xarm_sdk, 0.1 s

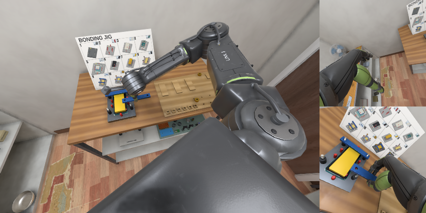R 458 -165 105, 0 0 -100, 93 -37 0, 19, tips 15 28 124, 24 62 125, 6 62 125, -10 43 56, -22 42 51. L 402 370 477, 0 0 -100, -100 0 0, 96, tips 15 12 123, 21 -106 124, 4 -106 125, -13 -107 122, -28 -104 102. Base. Head -37 56. Camera 79 -41 580, 45 -33 -83, -60 -80 0
right.set_servo_cartesian([457.6, -164.6, 104.5, 179.9, 0.2, 68.1])
right.set_gripper_position(167)
right.move_thumb(15.1, 28.1, 124.0)
right.move_index(24.3, 61.7, 125.0)
right.move_middle(6.2, 62.3, 124.7)
right.move_ring(-10.0, 43.2, 55.6)
right.move_little(-21.8, 41.7, 51.0)
left.set_servo_cartesian([402.2, 370.5, 476.7, 179.8, 0.0, -90.0])
left.set_gripper_position(850)
left.move_thumb(15.1, 12.0, 123.1)
left.move_index(21.1, -105.7, 124.2)
left.move_middle(4.0, -106.2, 125.3)
left.move_ring(-12.5, -106.9, 121.5)
left.move_little(-28.1, -104.4, 102.2)
base.move(0.0, 0.0, 0.0)
head.move(-36.5, 56.2)

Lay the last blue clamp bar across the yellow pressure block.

right.set_servo_cartesian([472.4, -116.5, 108.5, 179.8, 0.1, 68.1])
right.set_gripper_position(39)
right.move_thumb(17.1, 46.3, 118.5)
right.move_index(22.8, 53.2, 122.2)
right.move_middle(5.8, 54.4, 121.6)
right.move_ring(-10.1, 43.5, 55.4)
right.move_little(-21.4, 41.7, 50.9)
left.set_servo_cartesian([402.2, 370.7, 476.7, 179.8, 0.0, -90.0])
